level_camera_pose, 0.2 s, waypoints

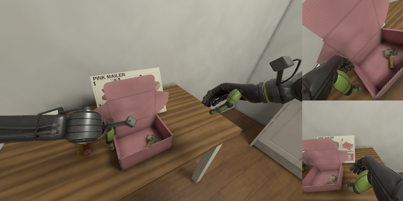R 208 248 316, -64 77 -2, -10 -6 99, 34, tips 15 22 125, 21 71 126, 4 72 125, -12 72 122, -27 74 109. L -157 388 278, 0 100 0, 22 0 -98, 52, tips 15 -13 125, 21 -80 125, 4 -80 125, -13 -81 122, -28 -83 109. Base. Camera 1333, 0 58 82, 100 0 0
R552562329436577498490494599034t500500500i500500500m500500500r500500500l500500500 L461597320500600500522500402052t500500500i500500500m500500500r500500500l500500500 B500500500

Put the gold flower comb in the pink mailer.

L453597317500600500506500400053
